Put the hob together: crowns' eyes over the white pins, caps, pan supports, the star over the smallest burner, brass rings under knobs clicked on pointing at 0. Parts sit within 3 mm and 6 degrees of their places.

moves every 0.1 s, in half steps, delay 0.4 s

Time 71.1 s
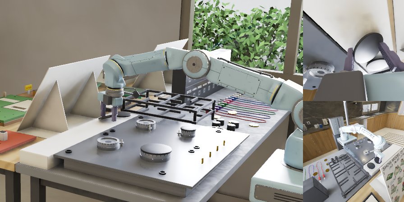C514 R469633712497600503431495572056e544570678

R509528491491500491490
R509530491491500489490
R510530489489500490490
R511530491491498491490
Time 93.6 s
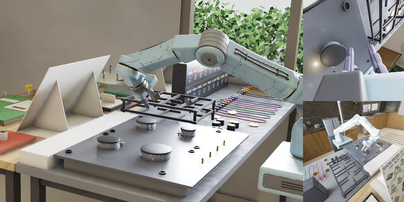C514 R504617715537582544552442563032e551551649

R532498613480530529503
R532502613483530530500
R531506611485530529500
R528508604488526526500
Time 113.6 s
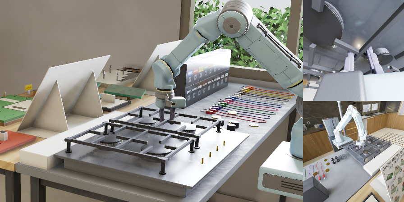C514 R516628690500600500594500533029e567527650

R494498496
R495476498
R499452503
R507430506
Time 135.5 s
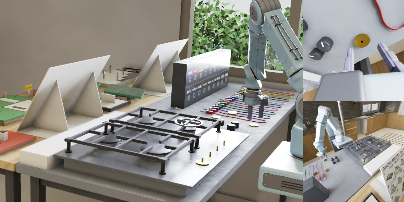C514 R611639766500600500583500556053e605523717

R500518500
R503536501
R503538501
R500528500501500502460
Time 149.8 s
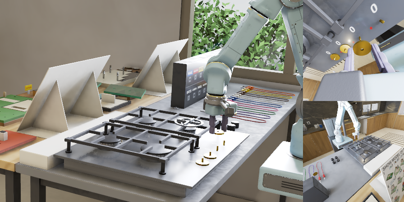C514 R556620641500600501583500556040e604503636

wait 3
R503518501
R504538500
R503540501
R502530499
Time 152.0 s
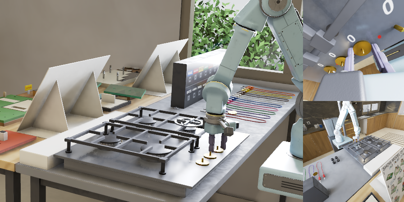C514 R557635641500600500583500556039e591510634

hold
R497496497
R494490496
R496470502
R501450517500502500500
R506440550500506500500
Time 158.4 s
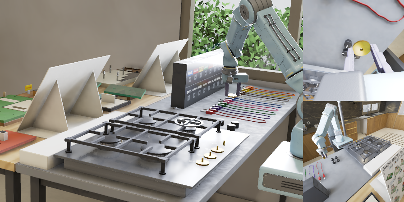C514 R586617773501600509599498510037e594520705

R470500373497486499500
R468500374496488500500
R466500375496488500500
R464500374496488500500
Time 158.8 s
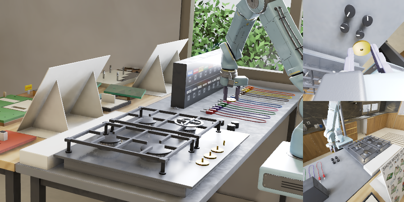C514 R580616745500600507598498519037e596510687

R465500375496488502500
R463500376496486502500
R461500377497486499500
R462500379497488499500
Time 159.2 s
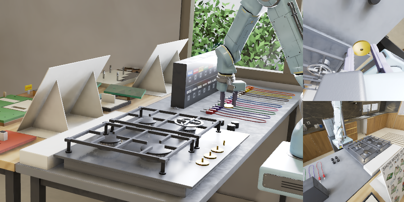C514 R573616717500600505596498529037e600504671

R465502375496488500500
R473504376496488500500
R491508385497490499500e509498452
R508510402498494501500e511498457
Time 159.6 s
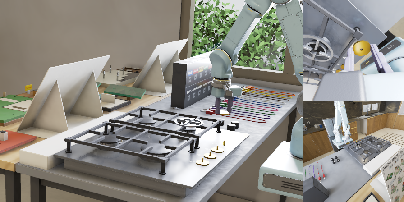C514 R565616690500600503593499538037e604501658

R509518434e501502473
R506524466497498499500e487508486
R504518489e487508495
R501506497e496502500
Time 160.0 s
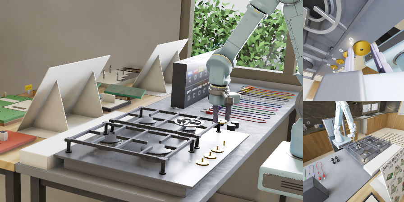C514 R562617664500600501589499545037e606500647

hold
hold
hold
hold
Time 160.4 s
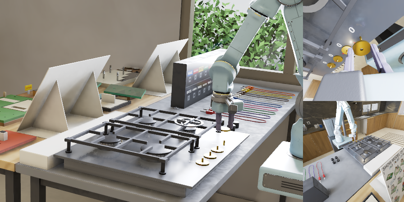C514 R564621657500600500589500546037e605501643

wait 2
R503520501
R504538500
R504538500
R503530501
R503528501
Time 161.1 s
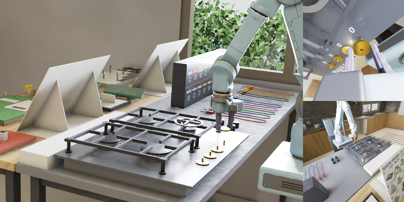C514 R563621657500600500589500546037e605501643

R500526500
R500524500
R500524500
R500516500
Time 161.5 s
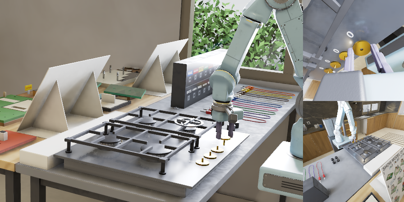C514 R564629657500600500589500546037e597504644

hold
hold
hold
R500500500500500500512
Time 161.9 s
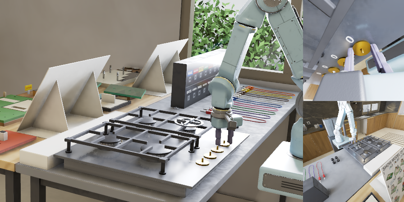C514 R564634657500600500589500546037e591507645

hold
hold
hold
R497498499
R494496496
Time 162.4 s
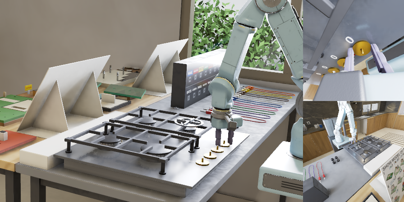C514 R564635657500600500589500546042e591508645

R495484498
R497464503500498500500
R497446523500488500500
R499440555500474500500
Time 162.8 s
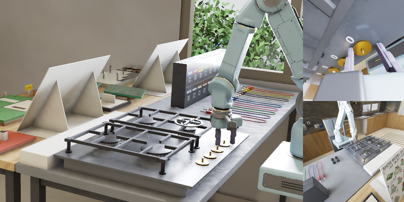C514 R564634657500600500589500546050e591508645

R500438581500464500497
R502438594500458500500
R511448601500454500500
R523462606500450500500
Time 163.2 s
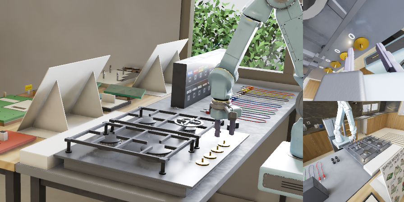C514 R563625661500600500586500552050e598504645

R537478609500448500500
R547492606500446500500
R554500607502444499497
R555504605502442499500
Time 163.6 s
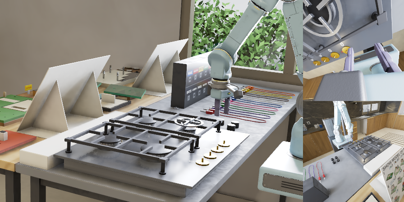C514 R565613682500600500564500577047e608499656

R553516601500444500500
R545536598500448500500
R538554597500452500500
R532566593500456500500e463540592
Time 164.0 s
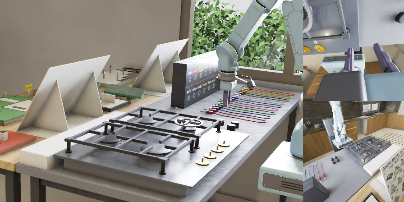C514 R575611706500600500527500596044e612498666

R529570586500462500500
R524564575502468499500
R516552554502476499500
R509542529501486502500
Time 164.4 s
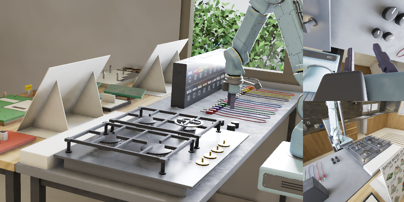C514 R584620727500600500490500599044e609503682

R502528510501494502500
R501512502
hold
hold
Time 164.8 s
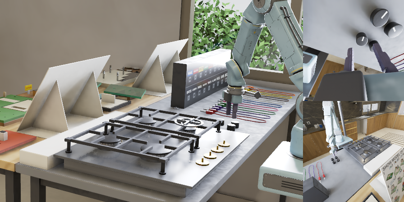C514 R588633741500600500469500595044e604512700

hold
hold
hold
hold
R503514501
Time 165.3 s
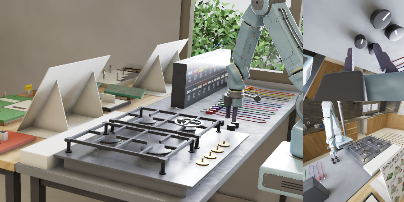C514 R589635742500600500467500595044e604514704

R505530502
R503534501
R500528500
R500524500
R502520499499500498460
R498512501500500500460
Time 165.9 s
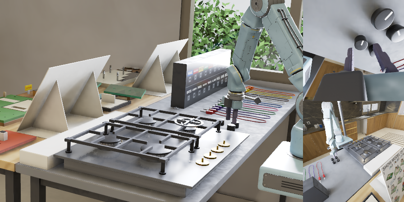C514 R589639742500600500468500595044e603516706

R497504503500500500460
R500500504500500500464
hold
hold
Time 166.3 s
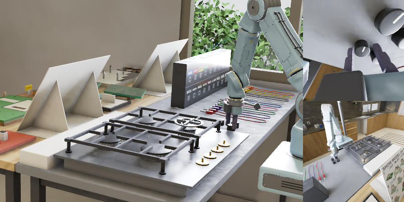C514 R589644742500600500468500595043e601519710

hold
hold
R498476496
R497450488500502500500
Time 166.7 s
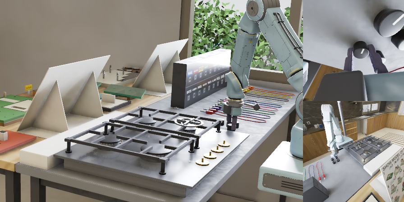C514 R589645743500600500468500595032e601520711

R488432459500504500500
R477428431500506500500
R470426415500506500500
R468426407500506500500
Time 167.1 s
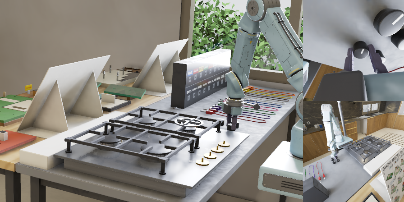C514 R589643743500600500468500595032e602519709

R465432400499508498500
R461444397499508498500
R455458393500508500500
R451470388500508500500
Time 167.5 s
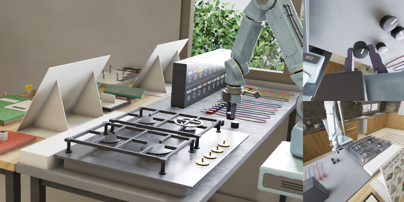C514 R585627730499600500471499596032e605507691

R449486389498510501500
R447496386498510501500
R448500383500508500500
R451500384500510500500
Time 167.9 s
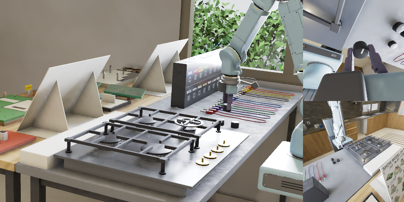C514 R576615707500600501477499597032e611499671

R454500382498510501500
R460500380498510501500e485506449
R465500382500510500500
R467500381500510500500
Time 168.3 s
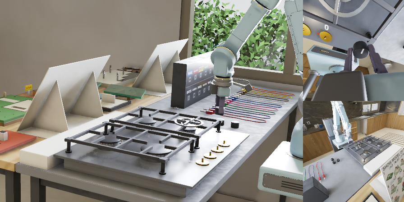C514 R566613682500600501483499599032e611498661

R471500379500508500500
R472500377500508500500
R472504378498508501500
R472508383498508501500
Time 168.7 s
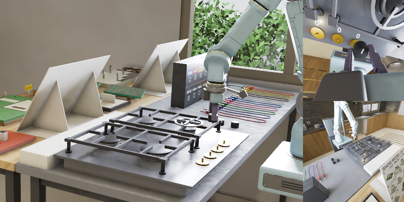C514 R557613656500600500491500600032e608499650

R470514393500508500500
R472520410500506500500
R479526439
R488528470
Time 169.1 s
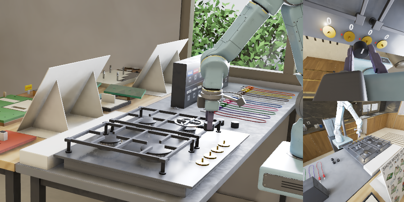C514 R551613629500600500497500600032e605502639

R497518493
hold
hold
hold
